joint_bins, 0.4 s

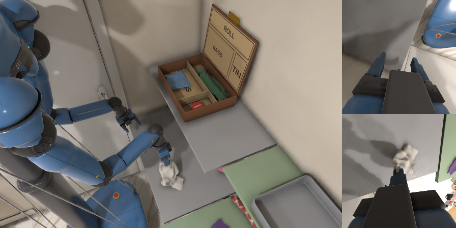R joints -30 8 77 -15 -88 30, 445 -73 109, 8 -25 -96, 0 -97 25, 3. L joints 2 -23 109 0 -71 -87, 344 222 122, 26 0 -97, -96 -9 -25, 71. Torso joints 840. Base. Camera 303 -669 1196, 20 63 -75, 93 -36 -5

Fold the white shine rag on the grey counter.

111 146 82 126 149 151 13 128 128 128 128 128 128 192 128 128 128 128
